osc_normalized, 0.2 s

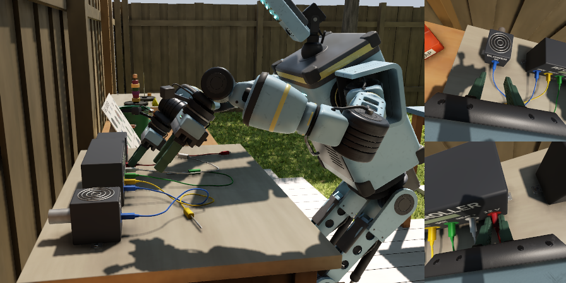R 715 69 898, 62 1 -79, -1 -100 -2, 17. L 648 452 1009, 61 0 -79, 0 -100 -1, 40. Base. Camera 688 1340 1281, -17 -95 -25, -99 17 0

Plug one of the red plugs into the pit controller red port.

[0.000, 0.000, 0.000, 0.000, 0.000, 0.000, 0.28, 0.000, 0.000, 0.000, 0.000, 0.000, 0.000, 0.28, 0.000, 0.000, 0.000]
